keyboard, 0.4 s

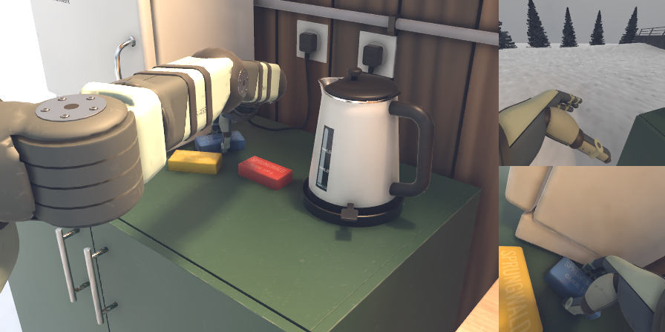R -72 505 1083, -19 98 6, -29 -12 95, 48, tips 13 12 105, 18 71 106, 3 74 105, -11 72 102. L -795 313 870, 45 64 62, 79 5 -61, 81, tips 13 10 103, 18 -89 104, 3 -89 105, -11 -90 102. Camera 521, -1 46 89, 100 2 0

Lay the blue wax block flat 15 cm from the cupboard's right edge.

R> d5 r18 s7 x17 thumb 0 5 -1 index 0 -6 -1 middle 0 -4 -1 ring 0 -1 0
